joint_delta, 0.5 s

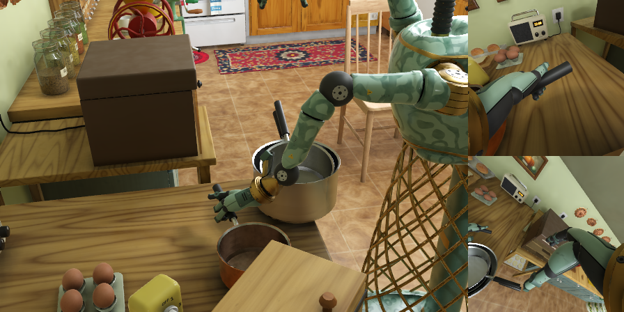R joints 163 -3 40 54 -30 -80 34, 415 -37 486, 0 0 -100, 100 0 0, 81, tips 13 -10 103, 18 89 104, 3 90 105. L joints 99 1 -10 76 -28 28 72, 542 187 42, 25 -47 -85, -87 -49 1, 0, tips 55 -80 67, 19 -46 72, 3 -49 77. Torso joints 678. Camera 431 1147 770, 8 -86 -51, -100 -7 -4

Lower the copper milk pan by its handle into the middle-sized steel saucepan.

R501501500502500501500500 L493494498478508474504500t499500501i500504492m501507488
